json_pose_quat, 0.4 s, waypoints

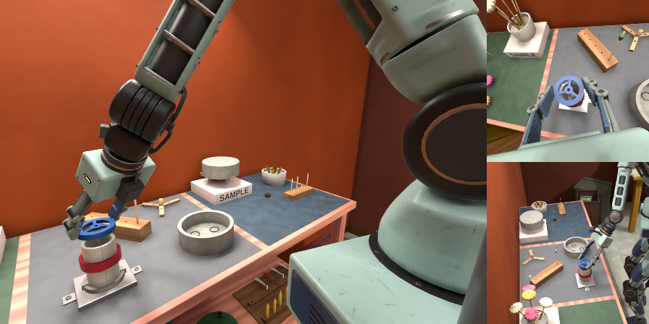R 380 434 155, 48 41 -78, 64 -77 0, 68. Base. Camera -116 304 389, 91 -33 -26, -34 -94 1
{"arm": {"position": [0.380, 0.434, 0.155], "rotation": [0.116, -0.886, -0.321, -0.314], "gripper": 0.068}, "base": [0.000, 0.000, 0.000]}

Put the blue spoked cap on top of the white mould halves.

{"arm": {"position": [0.379, 0.434, 0.151], "rotation": [0.111, -0.887, -0.319, -0.314], "gripper": 0.063}}
